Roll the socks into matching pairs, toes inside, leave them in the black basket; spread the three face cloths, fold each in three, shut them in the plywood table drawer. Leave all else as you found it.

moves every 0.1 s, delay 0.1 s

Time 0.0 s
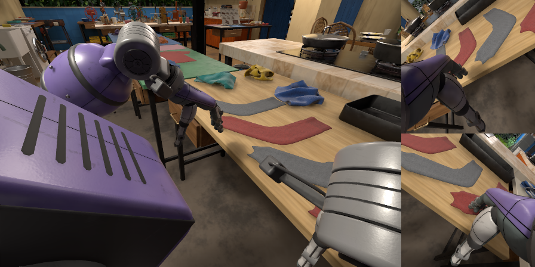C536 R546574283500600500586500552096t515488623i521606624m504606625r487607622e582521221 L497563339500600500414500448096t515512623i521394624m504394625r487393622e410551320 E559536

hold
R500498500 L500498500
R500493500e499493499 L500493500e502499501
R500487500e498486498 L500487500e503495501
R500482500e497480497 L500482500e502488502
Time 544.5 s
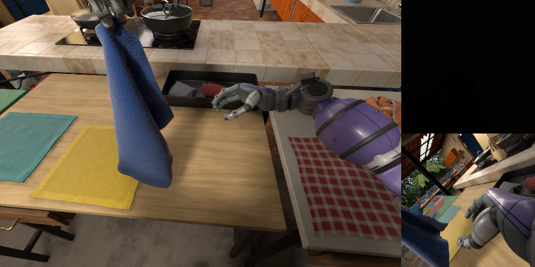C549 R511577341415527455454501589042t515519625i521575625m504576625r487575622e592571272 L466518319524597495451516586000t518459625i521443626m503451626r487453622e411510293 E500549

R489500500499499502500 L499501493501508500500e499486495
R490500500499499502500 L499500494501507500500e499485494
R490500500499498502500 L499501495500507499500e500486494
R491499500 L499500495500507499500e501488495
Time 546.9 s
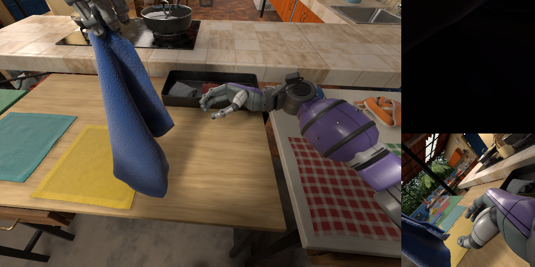C549 R503576341415523452451500587042t515519625i521575625m504576625r487575622e587573276 L466519315524597493468515594000t518459625i521443626m503452626r487453622e410499288 E500549

R488500495499499501500t501512498i500495499m500497499
R487500495t500501500i500499500m500499500
R486500494500499500500t500506499i500496500m500497500
R485501493t499495501i500500501m500499501
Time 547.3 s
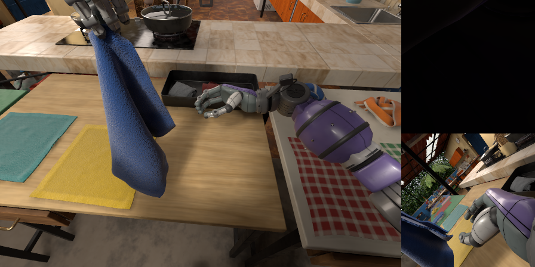C549 R499576339415521451450500587030t516527624i521571625m504573625r487572622e586574276 L466519315524597493468515594000t518459625i521443626m503452626r487453622e410499288 E500549

R485501493500499500500m500499500
R484501492
R484501492500498500500
R484501491
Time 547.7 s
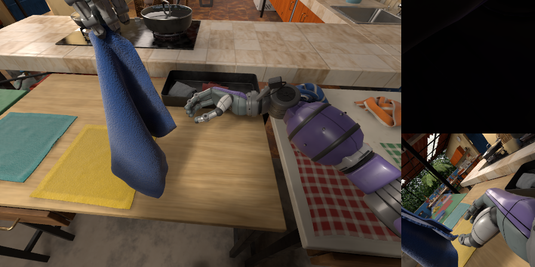C549 R492577336416522450449500586033t515523624i521571626m504571625r487571622e584575276 L466519315524597493468515594000t518459625i521443626m503452626r487453622e410499288 E500549

R485501491500499500500
R485502491
R486503491
R486503491
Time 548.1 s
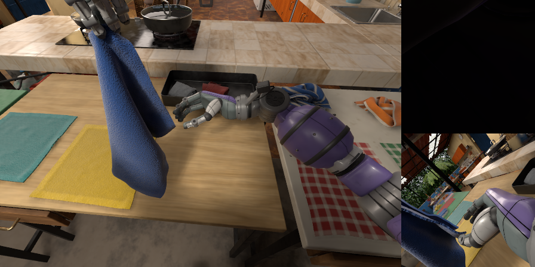C549 R485577332417522448447500585034t514522624i521571626m504571625r487571622e582577277 L466519315524597493468515594000t518459625i521443626m503452626r487453622e410499288 E500549

R488503491
R490503492
R491503492
R493503494
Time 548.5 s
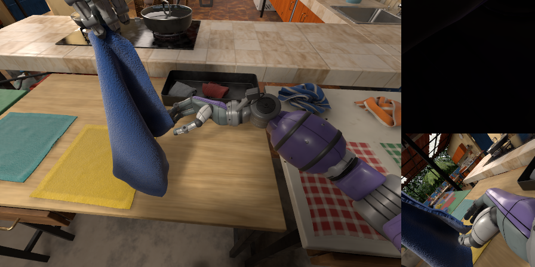C549 R480578328417522448447500585034t514522624i521571626m504571625r487571622e581578276 L466519315524597493468515594000t518459625i521443626m503452626r487453622e410499288 E500549

R496502497
hold
R500500500
hold
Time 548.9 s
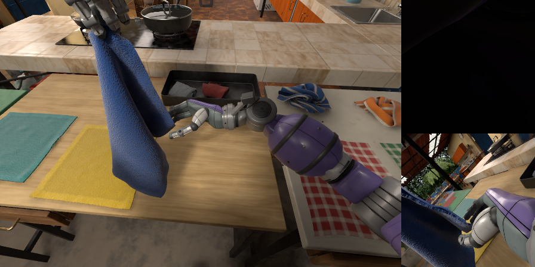C549 R478579327417522448447500585034t514522624i521571626m504571625r487571622e580579276 L466519315524597493468515594000t518459625i521443626m503452626r487453622e410499288 E500549

hold
hold
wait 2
Rt501503500i500496500m500497500r500496500
Rt501506500i500494500m500495500r500494500
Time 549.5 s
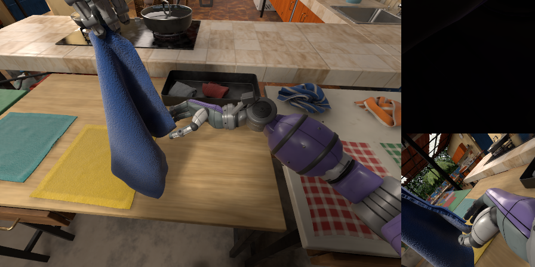C549 R478579326417522448447500585034t514522624i521571626m504571625r487571622e580579276 L466519315524597493468515594000t518459625i521443626m503452626r487453622e410499288 E500549

Ri500494500m500495500r500494500
Rt500505500i500494500m500495500r500494500
Rt500504500i500494500m500495500r500494500
Rt500504500i500494500m500495500r500494500
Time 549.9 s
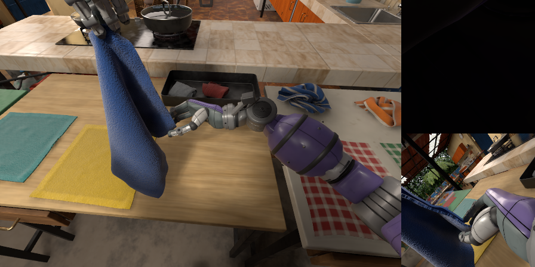C549 R478579326417522448447500585021t515528624i521564626m504565625r487564622e580579276 L466519315524597493468515594000t518459625i521443626m503452626r487453622e410499288 E500549

Rt500504500i500493500m500495500r500494500
Rt500505500i500493500m500495500r500494500
Rt500505500i500493499m500495500r500494499
Rt500505500i500494499m500495500r500494499
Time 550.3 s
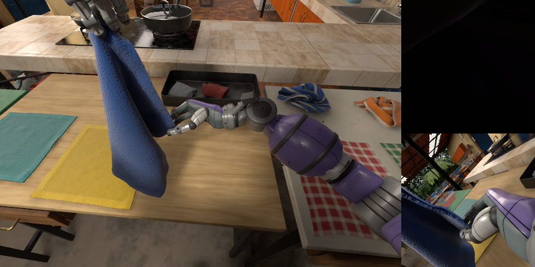C549 R478579326417522448447500585009t515533625i521556626m504559625r487557622e580579276 L466519315524597493468515594000t518459625i521443626m503452626r487453622e410499288 E500549

Rt499505500i500494499m500495500r500494500
Rt499506500m500495500r500495500
Rt499507499i500494498m500495500r500496500
Rt500508499m500494500
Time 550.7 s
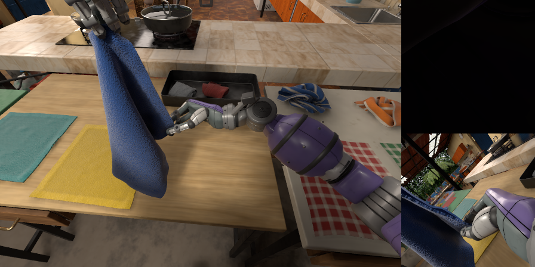C549 R478579326417522448447500585001t515536625i521552626m504553626r487549622e580579276 L466519315524597493468515594000t518459625i521443626m503452626r487453622e410499288 E500549

Rt500509497m500499499
Rt501517494i498489496m501497497
Rt502525490i498485494m501495496
Rt503527489i498483493m501494497
hold
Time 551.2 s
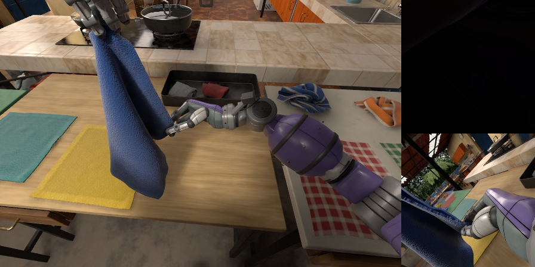C549 R478579326417522448447500585000t515538625i522552626m504551625r487547622e580579276 L466519315524597493468515594000t518459625i521443626m503452626r487453622e410499288 E500549

hold
Rm500494497
hold
hold
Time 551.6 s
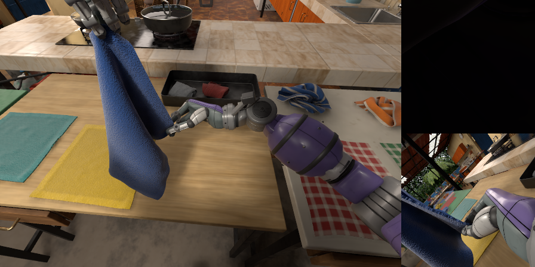C549 R478579326417522448447500585000t513539625i518552626m505550625r487547622e580579276 L466519315524597493468515594000t518459625i521443626m503452626r487453622e410499288 E500549

hold
hold
hold
hold
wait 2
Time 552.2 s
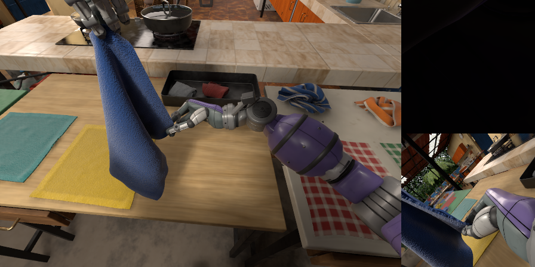C549 R478579326417522448447500585000t513539625i518552626m504550625r487547622e580579276 L466519315524597493468515594000t518459625i521443626m503452626r487453622e410499288 E500549

hold
hold
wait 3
R505498499501499499500 L499500499500498500500
R510495499502499497500 L498501498500496500500
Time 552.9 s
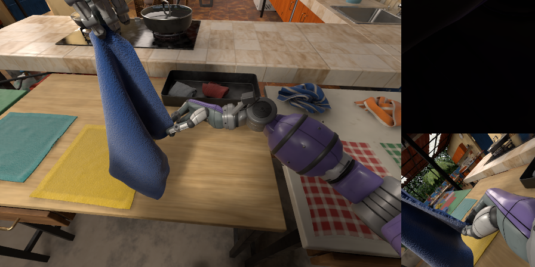C549 R478579326417522448447500585000t513539625i518552626m504550625r487547622e580579276 L466519315524597493468515594000t518459625i521443626m503452626r487453622e410499288 E500549

R513493498502499495500 L496501498501495501500
R513493498502499494500 L496501498501494501500
R514492498503499494500 L496502497500494500500
R515491497503499494500 L496503497500493500500
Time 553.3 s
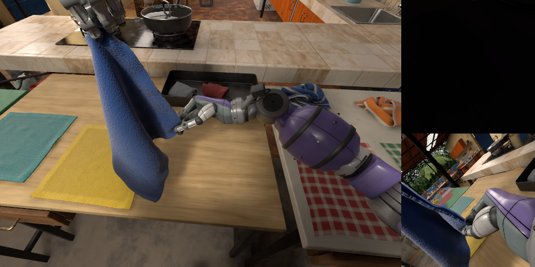C549 R484577326420530448446501584000t513539625i518552626m504550625r487547622e585575276 L464519314523597496460514591000t518459625i521443626m503452626r487453622e407500286 E500549

R517491496503499493500 L496503497501492500500
R517491495503499493500 L497502497501492500500
R518490495504499493500 L497503497501492501500
R519489495504499492500 L497504496501492501500
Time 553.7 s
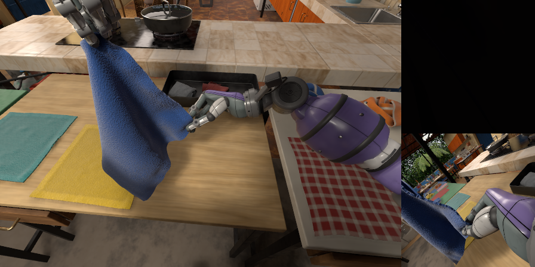C549 R491573324424541449445503584000t513539625i518552626m504550625r487547622e592568276 L463521313523597499450513586000t518459625i521443626m503452626r487453622e402501283 E500549

R518489495504498492500e515480499 L497505496501491500500e488500489
R518488494504498492500 L498505496501490500500
R518487493504499492500 L499505496501491501500
R518487493504499491500 L499506495501490501500
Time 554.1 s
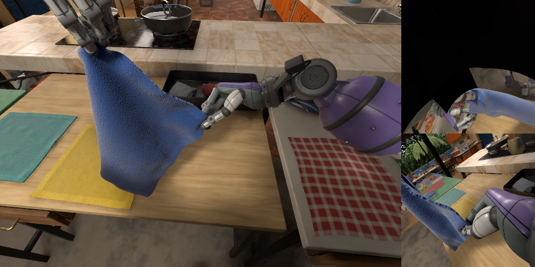C549 R500568321431552450444505583000t513539625i518552626m504550625r487547622e598560274 L462523311522597504438511578000t517459625i521443626m503451626r487453622e397501278 E500549

R518487492503499490500 L500507495501490501500e488510492
R518486491503500490500 L501507495500490501500
R519485490503500490500 L502508495500490500500
R519485488503500490500 L503509495501489500500
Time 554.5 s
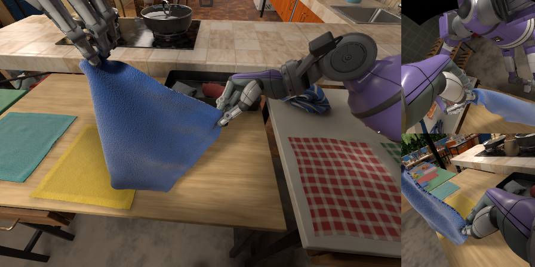C549 R508563318439565454445508583000t513539625i518552626m504550625r487547622e604552272 L462526309520598508427509568000t517459625i521443626m503451626r487453622e392504274 E500549

R518485487503500490500 L503510495501489501500
R517485487503499491500 L504510494500490501500
R517485487503499490500 L505511494500490501500
R516486487503500490500 L505511495501490501500
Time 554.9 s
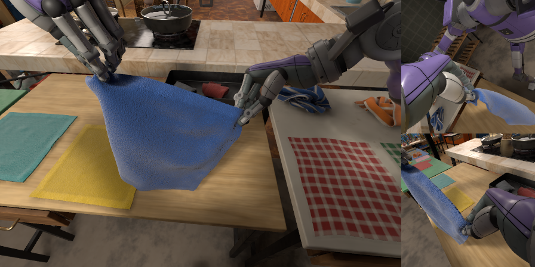C549 R516557312450575457446513583000t513539625i518552626m504550625r487547622e609545269 L463530307517598512417507555000t517459625i521443626m503451626r487453622e388506270 E500549

R514487487503500490500 L504510495501490501500
R512487488503500490500 L504510494501490501500
R510488489502500491500 L504509495501489501500
R509490489502500491500 L504508495500490500500e495498490
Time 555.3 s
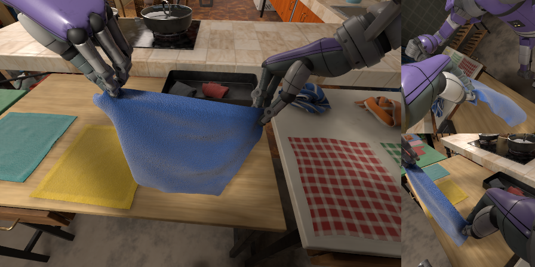C549 R523551306463584461449517585000t513539625i518552626m504550625r487547622e611537267 L465536305512598516408505539000t517459625i521444626m503451626r487453622e384508265 E500549

R509492490501500492500 L505508495500491500500e496498492
R508492491500500493500 L505507496500491501500
R507493491500501493500 L504507497500490502500
R506494492500501493500 L504506496501491502500
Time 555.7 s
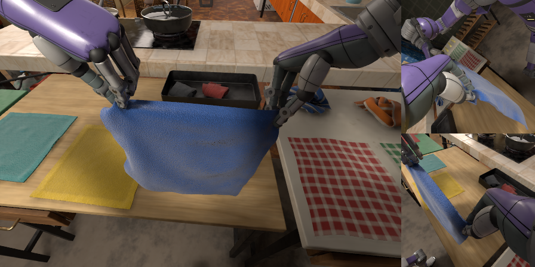C549 R527548303471588462452521585000t513539625i518552626m504550625r487547622e612534267 L467539303509598517404504528000t516459625i521444626m503451626r487453622e383508263 E500549

R505494492500501494500 L504505496501492501500e497504497
R505494492500500494500 L503505497500492500500e498506499
R505495493500500494500 L503505497500492501500
R504496494500501494500 L503505497500493501500
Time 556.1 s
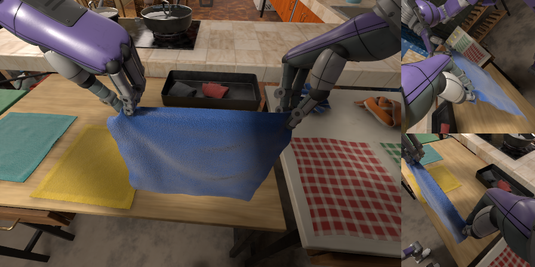C549 R529545299479591463455525586000t513539625i518552626m504550625r487547622e611531268 L469541301505598519401502515000t516459625i521443626m503451626r487453622e382509262 E500549

R503497494500501495500 L503504497500493501500
R502497495500500495500 L503503498500494501500
R502497496500500496500 L502503498501495501500
R501498496500500497500 L502503499500495501500
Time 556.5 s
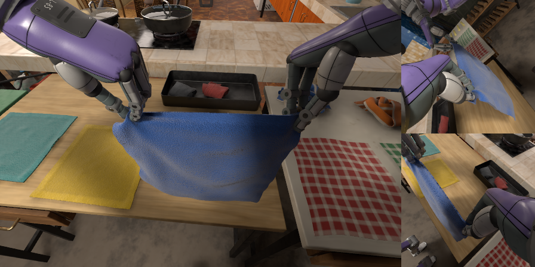C549 R530544297486592463458528586000t513539625i518552626m504550625r487547622e610529270 L470543300502598519400501506000t516459625i521443626m503450626r487453622e381508262 E500549

R501499497500500498500 L501502499500497501500
hold
hold
R500500501
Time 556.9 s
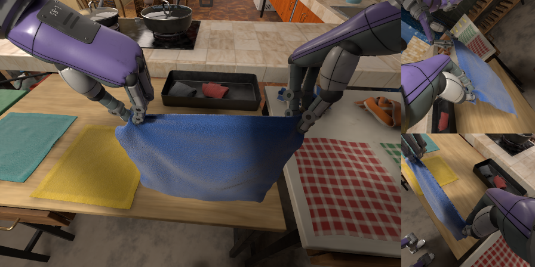C549 R531544296488592463459529586000t513539625i518552626m504550625r487547622e610528270 L471544300501598520400500502000t516459625i521443626m503450626r487453622e382508261 E500549

hold
hold
hold
hold
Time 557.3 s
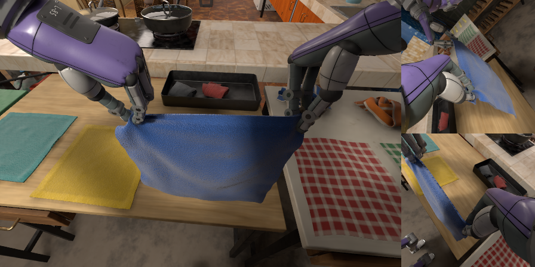C549 R531544296488592463459529586000t513539625i518552626m504550625r487547622e610528270 L471544300501598520400500502000t516459625i521443626m503450626r487453622e382508261 E500549

hold
hold
hold
hold
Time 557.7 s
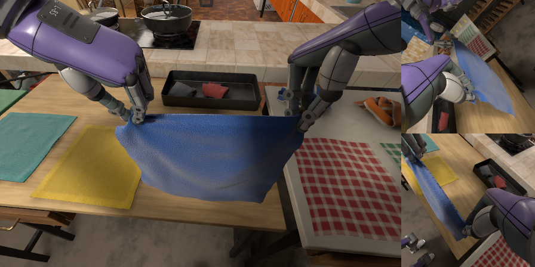C549 R531544296488592463459529586000t513539625i518552626m504550625r487547622e610528270 L471544300501598520400500502000t516459625i521443626m503450626r487453622e382508261 E500549

hold
hold
hold
hold
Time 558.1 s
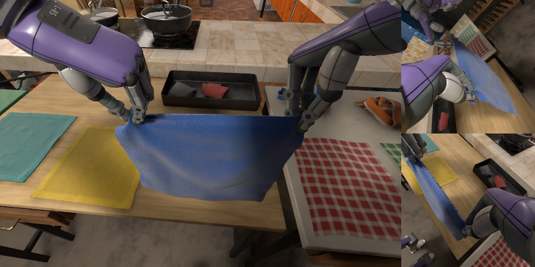C549 R531544296488592463459529586000t513539625i518552626m504550625r487547622e610528270 L471544300501598520400500502000t516459625i521443626m503450626r487453622e382508261 E500549

R500505500 L499506500
R499510499 L499511500
R499513499 L499514500
R500513499 L499515499
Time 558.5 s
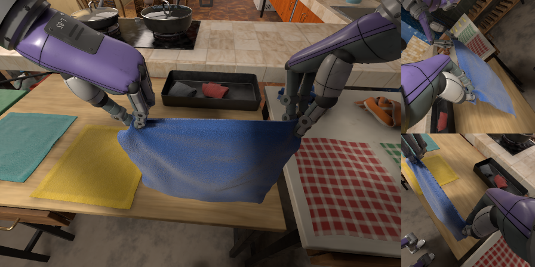C549 R530546296488592463459529586000t513539625i518552626m504550625r487547622e610529270 L471547300501598520400500502000t516459625i521443626m503451626r487453622e381509261 E500549

R500514499 L500516499
R499514500501500500500 L500516500500499501500
R499514500 L500515500
R500514500 L500514500
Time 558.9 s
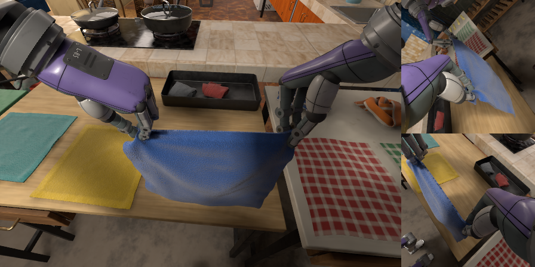C549 R530552295489593464459529587000t513539625i518552626m504550625r487547622e611531268 L471553299500598520400500501000t516459625i521444626m503451626r487453622e381511262 E500549

R500513502 L500513502
R501513505500501500500e502502497 L501513505e500501503
R501512512 L501512512e503500506
R502511517500501499500 L501511517e504502509
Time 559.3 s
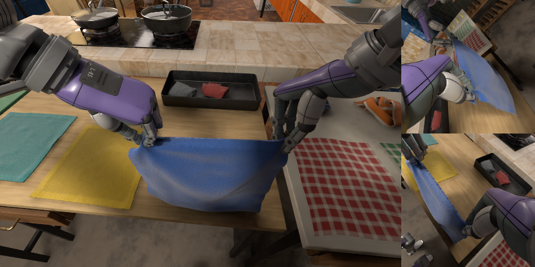C549 R530558297488593464460529587000t513539625i518552626m504550625r487547622e612533267 L471559301500598520400500501000t516459625i521444626m503451626r487453622e381513262 E500549

R501512519 L501512519e506502511
R501513518499501499500 L500513518499500500500e505503510
R501512517 L501512517e505503510
R501513517500502499500 L501513517e507503511
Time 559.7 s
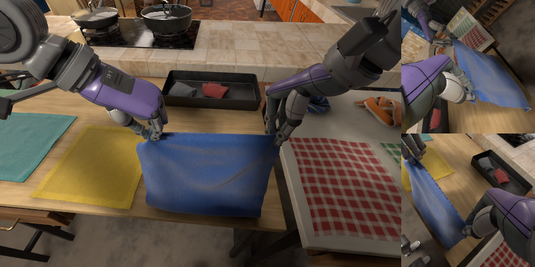C549 R531563305489592463461530587000t513539625i518552626m504550625r487547622e610536269 L472564309500598519400500502000t516459625i521444626m503451626r487453622e383513267 E500549

R502514518 L501514518
R502514517500502499500 L501514517
R501513517 L501513517
R501514518500502500500 L500514517
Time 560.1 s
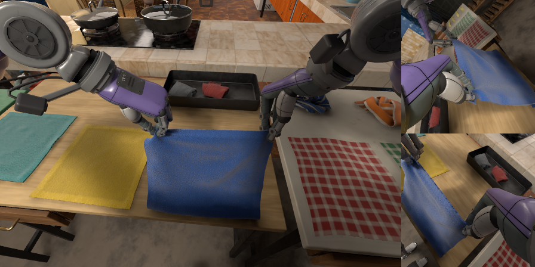C549 R531569312489592463464531588000t513539625i518552626m504550625r487547622e608538271 L473570316500598519400500502000t516459625i521444626m503451626r487453622e386515272 E500549

R502515519500502499500 L501515518500500500500
R502516518 L501515518
R501516517500502499500 L501516518
R501516518499502499500 L501517518
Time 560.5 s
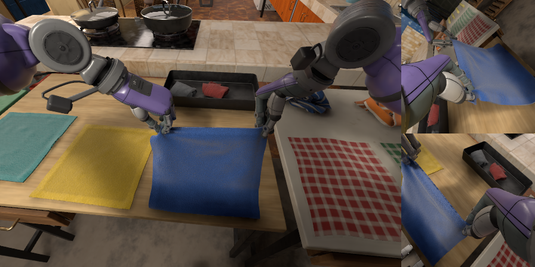C549 R532576321489592463466532589000t513539625i518552626m504550625r487547622e606541274 L473577324500598518400500502000t516459625i521444626m503451626r487453622e389518276 E500549

R502516518499502499500 L501516517499500500500e508504510
R502517517 L501516517
R501518517500502499500 L501517517
R501517517 L501518517
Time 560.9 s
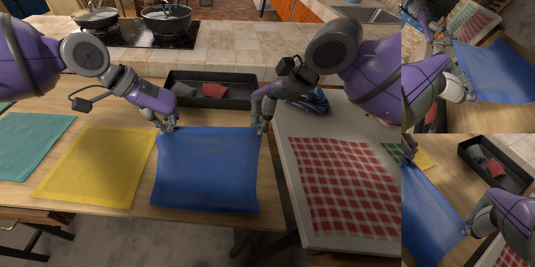C549 R533583328489592462469534589000t513539625i518552626m504550625r487547622e603544277 L474584332500599517400500502000t516459625i521444626m503451626r487453622e393521281 E500549

R501517517500502499500 L501517517
R502517517 L501517516
R502517517500502499500 L501517517
R501517517 L501517517
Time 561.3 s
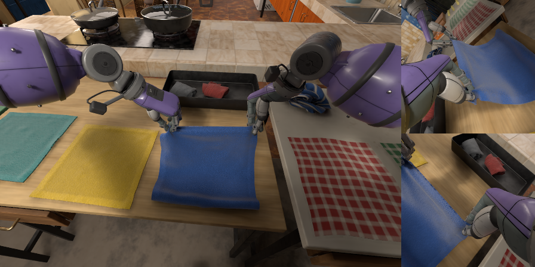C549 R533591336490592462472534590000t513539625i518552626m504550625r487547622e599547280 L474592339500599517400500502000t516459625i521444626m503451626r487453622e397526286 E500549

R501516517500501499500 L501516517
R501516517500502499500 L501516517499500500500e513508510
R502515517500502499500 L501515517
R502515517500502499500 L501515517
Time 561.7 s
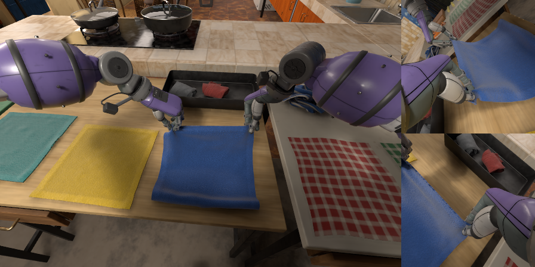C549 R534598343490592461475535590000t513539625i518552626m504550625r487547622e595550283 L475599347500599516400500502000t516459625i521444626m503451626r487453622e402531290 E500549

R501514518 L501514517
R501513517500501499500 L501513517
R501513517500502499500 L501512517
R502512518500502499500 L501511517500499500500
